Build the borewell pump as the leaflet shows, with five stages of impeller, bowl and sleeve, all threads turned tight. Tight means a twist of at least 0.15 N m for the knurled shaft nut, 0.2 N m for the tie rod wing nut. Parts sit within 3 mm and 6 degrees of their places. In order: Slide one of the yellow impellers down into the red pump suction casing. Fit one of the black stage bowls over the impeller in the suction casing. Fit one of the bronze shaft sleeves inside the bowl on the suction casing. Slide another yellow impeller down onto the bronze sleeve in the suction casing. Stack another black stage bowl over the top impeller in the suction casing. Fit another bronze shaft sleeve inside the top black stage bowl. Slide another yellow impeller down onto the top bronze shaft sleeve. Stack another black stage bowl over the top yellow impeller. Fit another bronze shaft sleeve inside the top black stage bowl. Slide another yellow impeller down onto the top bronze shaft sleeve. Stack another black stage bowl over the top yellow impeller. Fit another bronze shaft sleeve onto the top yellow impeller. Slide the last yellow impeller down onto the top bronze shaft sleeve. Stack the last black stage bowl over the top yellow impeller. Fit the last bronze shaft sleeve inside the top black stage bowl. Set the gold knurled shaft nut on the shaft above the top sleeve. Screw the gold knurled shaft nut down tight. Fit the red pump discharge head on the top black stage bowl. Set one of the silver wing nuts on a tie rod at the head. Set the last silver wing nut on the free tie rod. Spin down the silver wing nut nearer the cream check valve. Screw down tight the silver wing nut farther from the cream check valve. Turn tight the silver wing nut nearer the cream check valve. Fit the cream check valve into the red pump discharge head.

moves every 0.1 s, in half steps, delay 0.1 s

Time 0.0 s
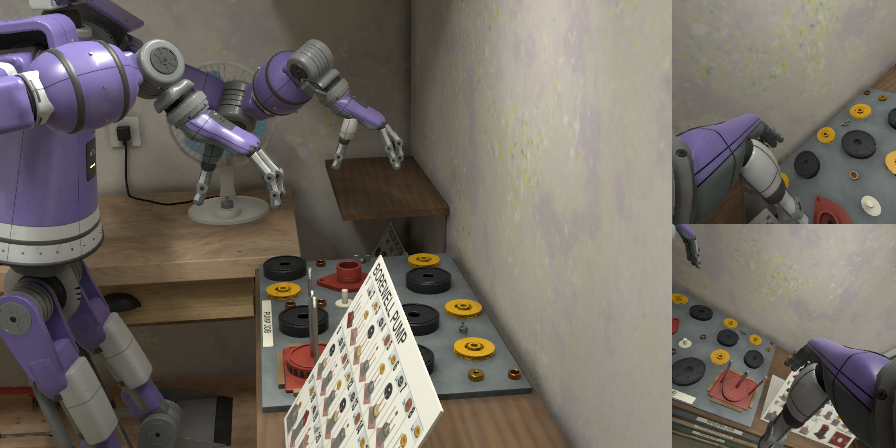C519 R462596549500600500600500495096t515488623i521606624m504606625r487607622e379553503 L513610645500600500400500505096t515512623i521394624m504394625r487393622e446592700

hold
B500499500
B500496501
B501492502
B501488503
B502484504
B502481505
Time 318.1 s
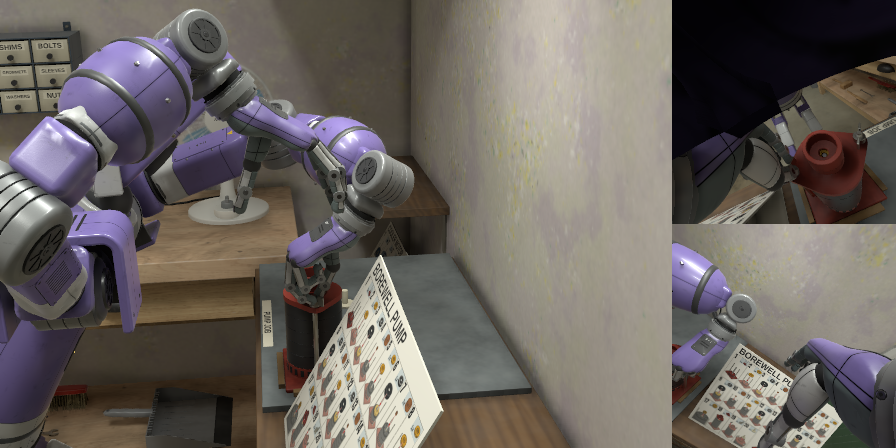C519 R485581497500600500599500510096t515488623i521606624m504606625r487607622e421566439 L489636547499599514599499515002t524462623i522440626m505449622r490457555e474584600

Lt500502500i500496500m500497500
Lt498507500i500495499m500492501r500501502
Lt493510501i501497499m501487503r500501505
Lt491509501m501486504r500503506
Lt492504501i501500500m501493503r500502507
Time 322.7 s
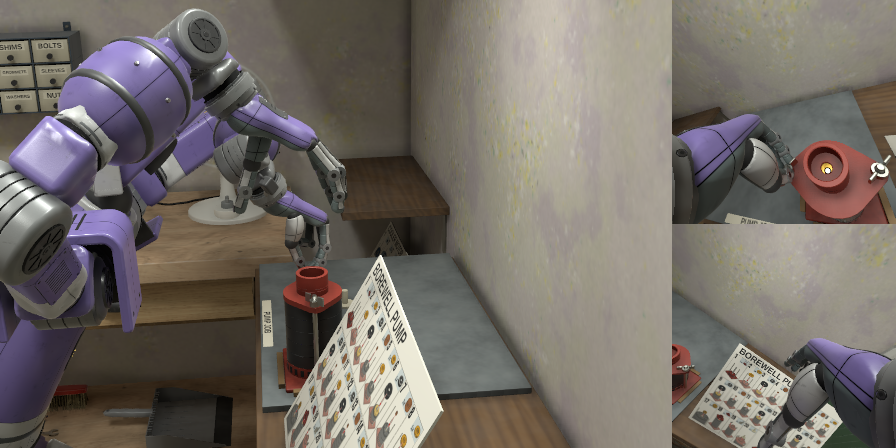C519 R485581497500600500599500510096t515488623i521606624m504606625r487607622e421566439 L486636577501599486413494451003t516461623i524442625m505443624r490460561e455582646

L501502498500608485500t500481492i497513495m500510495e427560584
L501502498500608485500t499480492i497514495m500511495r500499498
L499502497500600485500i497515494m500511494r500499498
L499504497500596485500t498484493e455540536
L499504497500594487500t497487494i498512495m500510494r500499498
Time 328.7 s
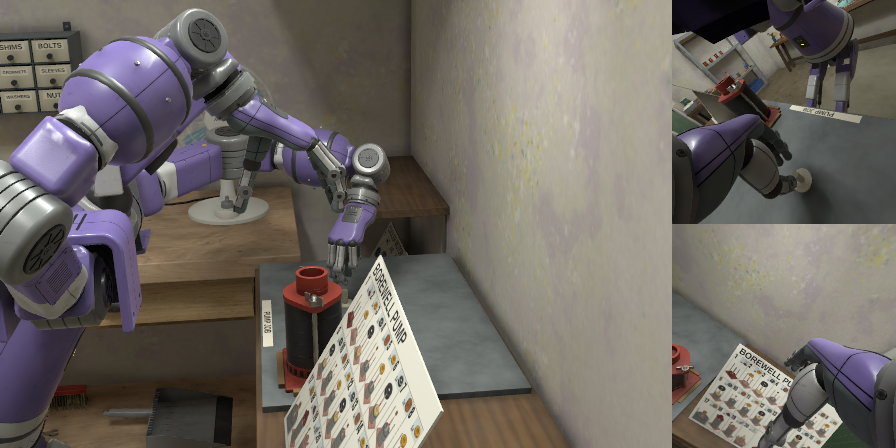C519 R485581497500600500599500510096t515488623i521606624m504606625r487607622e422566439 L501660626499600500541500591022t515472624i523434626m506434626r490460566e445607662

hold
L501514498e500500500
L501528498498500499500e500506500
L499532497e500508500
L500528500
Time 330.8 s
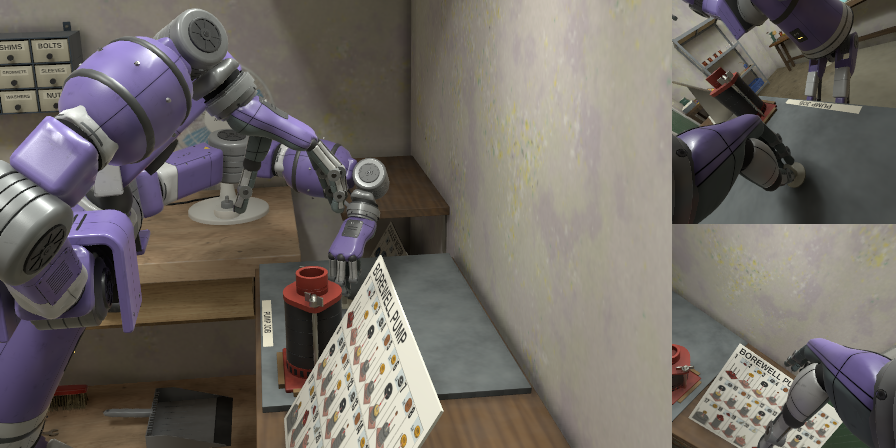C519 R485581497500600500599500510096t515488623i521606624m504606625r487607622e422566439 L501667626500600500541500591003t515463624i524443626m506445625r490460564e445609662

L498450493
L495442484500498500500t501491497r500500497
L494446473500486500500r500499497
L492454464500472500500
L490452453500466500500i498506498r500499498e476478511
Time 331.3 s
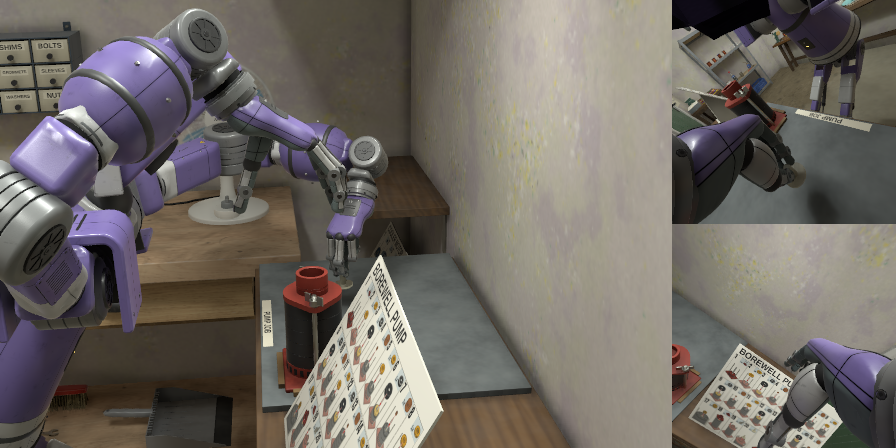C519 R485581497500600500599500510096t515488623i521606624m504606625r487607622e422566439 L501654622500600500537500593003t515463624i524444625m506445625r490459559e443605663

L489446442500464500500m500504498r500499498e474470511
L486444439498464499500t501490497
L486442437498464499500r500499499
L488444439500464500500t501489496i499507497m500505498r500499499
L486444437499462502500
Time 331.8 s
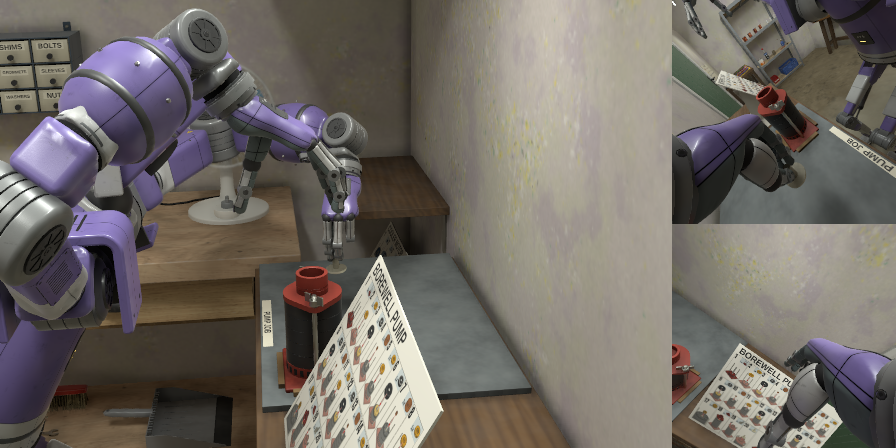C519 R485581497500600500599500510096t515488623i521606624m504606625r487607622e422566439 L497640607501600500505500600003t515463624i524444626m506445625r490458557e438598665

L488448439497464501500
L488456444498464499500t501489497m499505498
L489464448498464499500
L490470453500466500500e504488495
L488472446499466502500e516492488
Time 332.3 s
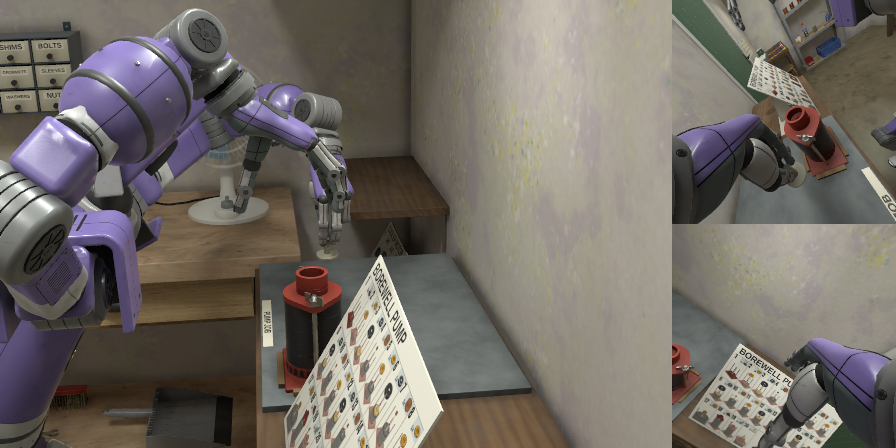C519 R485581497500600500599500510096t515488623i521606624m504606625r487607622e422566439 L494627591501600500471500596002t515463624i525445625m506446625r490457556e436591664

L488474438497466501500e521492486
L486478433500464500500e528484477
L484484430500464500500e532478472
L486490431498462499500e535478467
L488496438498464499500e537480463
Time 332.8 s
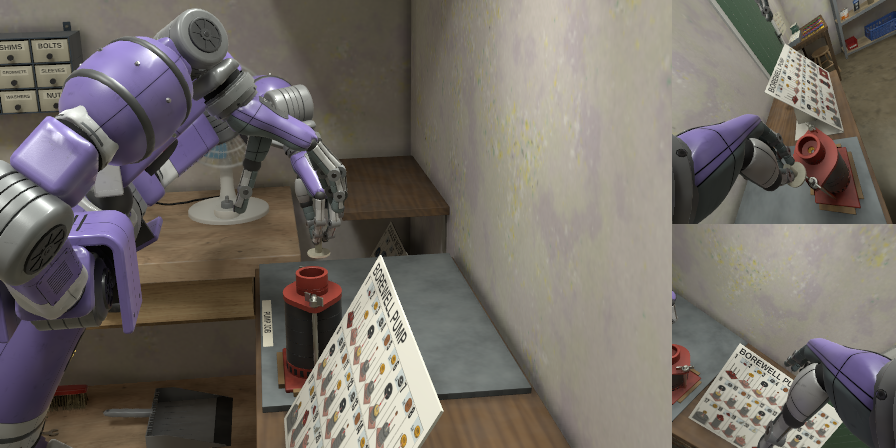C519 R485581497500600500599500510096t515488623i521606624m504606625r487607622e422566439 L490621575500600500442500581002t515463624i525445625m506446625r490457556e442587659

L490498446500470500500e534480465
L491500462500478500500e528488471
L494500479498486499500
L498502493
hold
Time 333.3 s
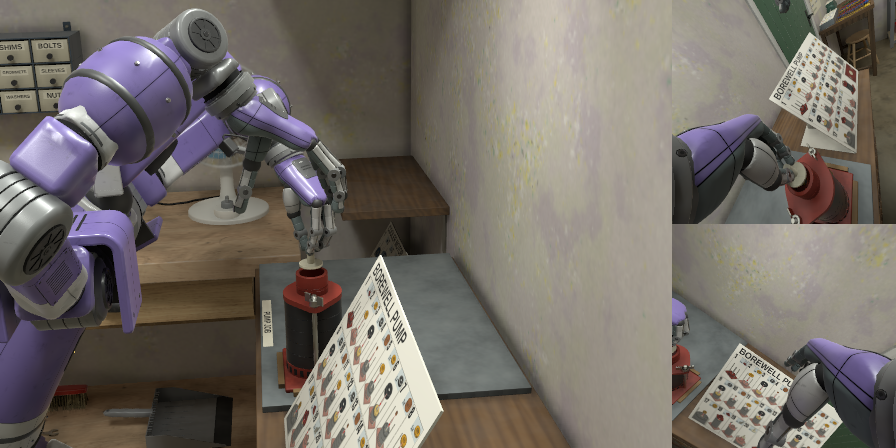C519 R485581497500600500599500510096t515488623i521606624m504606625r487607622e422566439 L488620562501600500424501565002t515463624i525445625m506446625r490457556e450583651

hold
L501510503
L501518504
L501520504
L501516503
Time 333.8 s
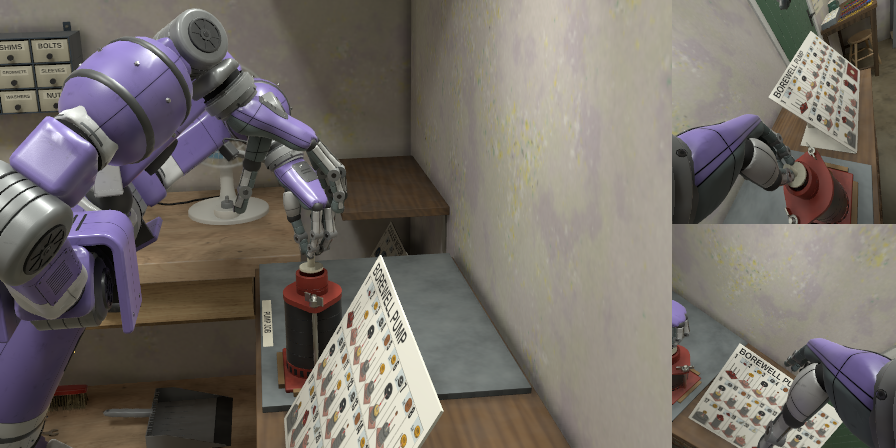C519 R485581497500600500599500510096t515488623i521606624m504606625r487607622e422566439 L488622563501600499424501565002t515463624i525445625m506446625r490457556e450584651

L500510500
hold
hold
hold
L499508502
L499516502
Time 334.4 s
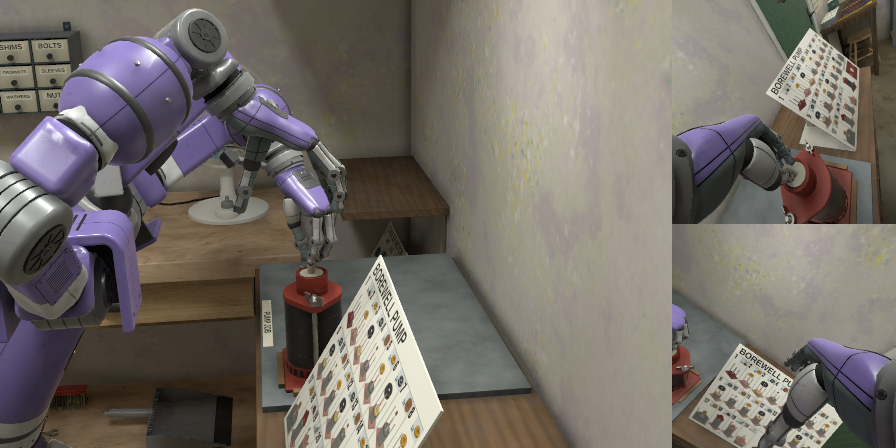C519 R485581497500600500599500510096t515488623i521606624m504606625r487607622e422566439 L488624563501600499424501565002t515463624i525445625m506446625r490457556e451585652

L500518500
L500514500
L500508500
hold
hold
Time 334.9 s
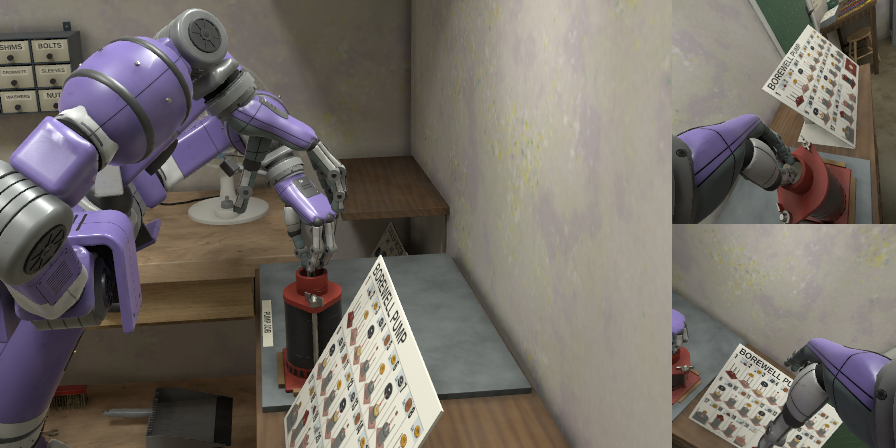C519 R485581497500600500599500510096t515488623i521606624m504606625r487607622e422566439 L488628563501600499424501565002t515463624i525445625m506446625r490457556e451587652

Lt501494498i499503499m500502499
Lt500499500i500501500m500501500
Lt500501500i500499500m500499500
Lt500502500i500498500m500498500
L500502500t500502500i500498500m500497500
Lt500503500i500497500m500497500
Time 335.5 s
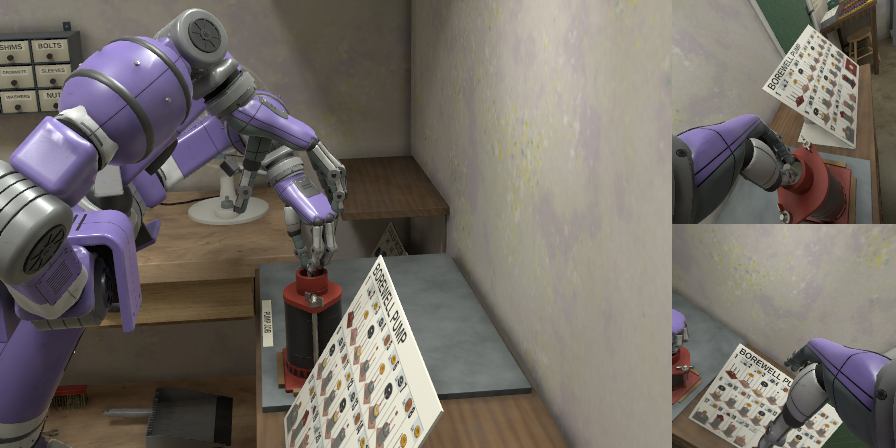C519 R485581497500600500599500510096t515488623i521606624m504606625r487607622e422566439 L488628563501600499424501565006t515464625i525443625m506444625r490457556e451587652

Lt500508500i500491500m500490500r500501504
Lt500508500i499491500m500490500r500502506
Lr500503507
Lr500501505
Lr500500504
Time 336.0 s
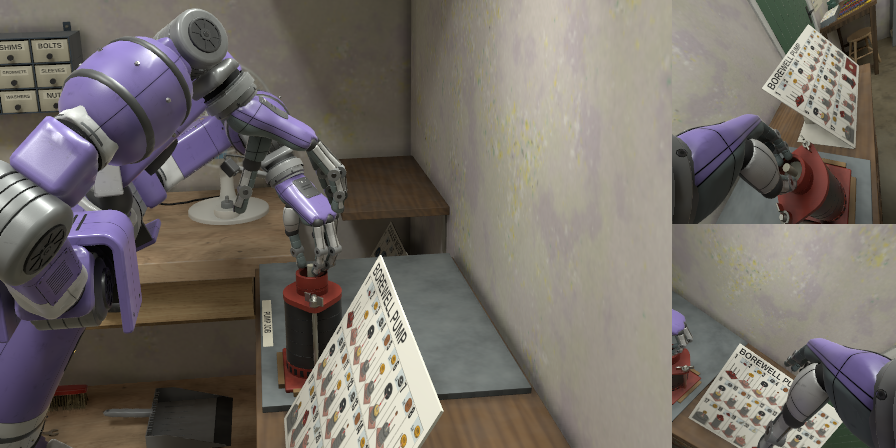C519 R485581497500600500599500510096t515488623i521606624m504606625r487607622e422566439 L488628563501600499424501565024t515473625i524433625m506433625r490459562e451587652

hold
L500492500r500500502
L500478500
L498462512t500505500i500495500m500495500
L493448536t500511500i500490500m500489500
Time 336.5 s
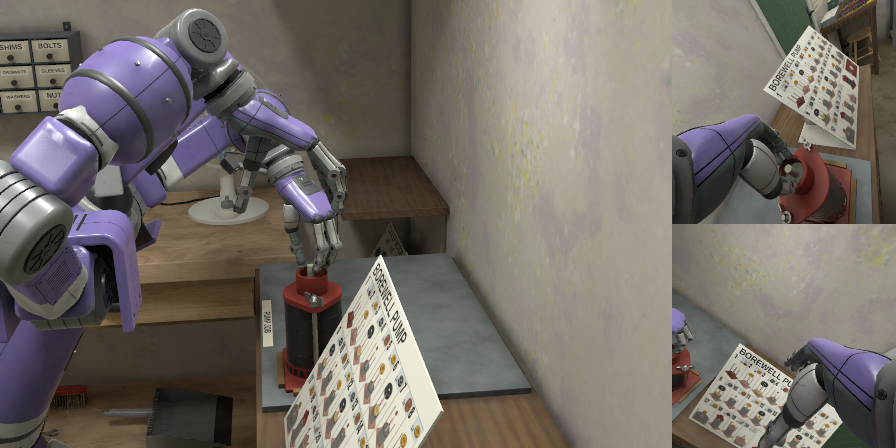C519 R485581497500600500599500510096t515488623i521606624m504606625r487607622e422566439 L488626563501600499424501565026t515474625i524433625m506433625r490460566e451586652

L487454563t500511500i500489500m500489500e448496538
L481472586e430514556
L478490596501500503500e425530558
L479494600
L480494596e431548545
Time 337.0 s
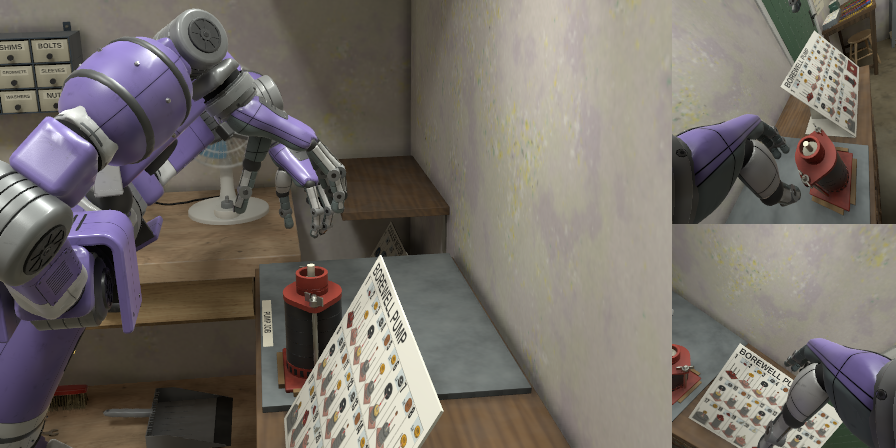C519 R485581497500600500599500510096t515488623i521606624m504606625r487607622e422567439 L484617581501600499424501564049t515485625i524421625m506421625r490460566e436589664

L479496594
L482496583
L488496557
L493498529
L498500512
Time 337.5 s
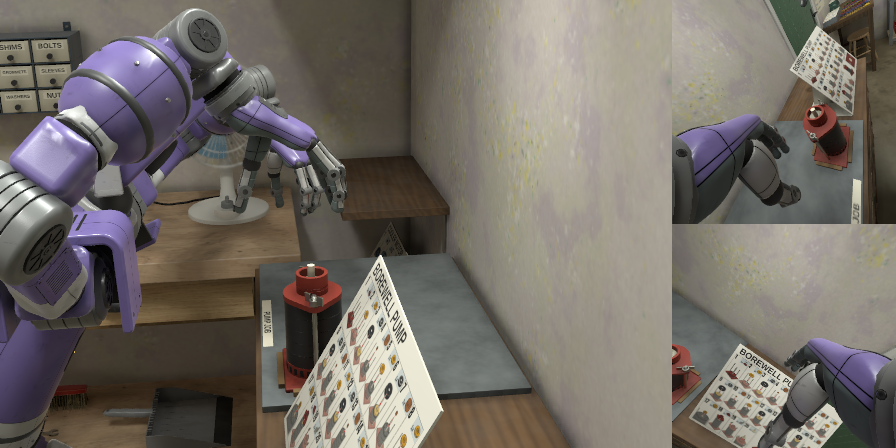C519 R485581497500600500599500510096t515488623i521606624m504606625r487607622e422567439 L479616603501600500424501565050t515485625i524421625m506421625r490460566e419599673

L501500503500500500500
hold
hold
hold
hold
